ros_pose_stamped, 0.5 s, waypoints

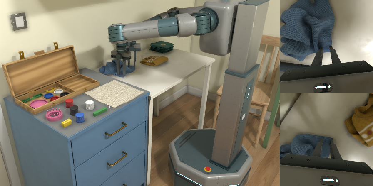R 663 96 776, 0 0 -100, -80 -60 0, 29. L 609 269 776, 0 0 -100, -96 -29 0, 29. Base. Camera -596 1575 1548, 55 -69 -46, -78 -63 1
right_pose: {position: {x: 0.6627, y: 0.0958, z: 0.7759}, orientation: {x: -0.894, y: 0.447, z: 0.001, w: 0.001}}
right_gripper: {position: 0.0293}
left_pose: {position: {x: 0.6091, y: 0.2692, z: 0.7760}, orientation: {x: -0.802, y: 0.598, z: 0.000, w: 0.002}}
left_gripper: {position: 0.0288}
base: {forward: 0.0000, left: 0.0000, turn_left: 0.000}

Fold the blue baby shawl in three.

right_pose: {position: {x: 0.6630, y: 0.0958, z: 0.7757}, orientation: {x: -0.895, y: 0.447, z: 0.001, w: 0.000}}
left_pose: {position: {x: 0.6092, y: 0.2691, z: 0.7759}, orientation: {x: -0.802, y: 0.597, z: -0.001, w: 0.000}}
base: {forward: 0.0001, left: 0.0000, turn_left: 0.000}
